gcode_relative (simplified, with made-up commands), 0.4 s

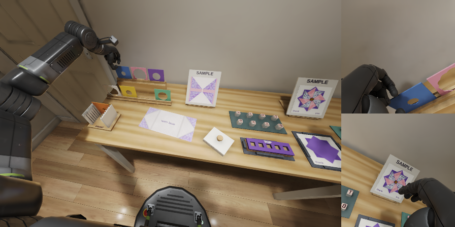R 423 -532 266, 0 0 -100, 95 -30 0, 96, tips 15 -12 123, 21 106 124, 4 106 125, -13 107 122, -28 104 102. L 689 377 176, 10 0 -100, -99 -5 -10, 11, tips 17 -29 106, 17 -66 108, 6 -43 74, -10 -40 66, -22 -39 59. Base. Camera 135 10 491, 63 9 -77, 13 -99 -2

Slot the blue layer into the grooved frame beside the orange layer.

T1 G91 G1 X-0.3 Y-0.3 Z0.0
T2 G91 G1 X19.6 Y-0.4 Z-7.0 A0.0 B0.0 C0.0 S11.3
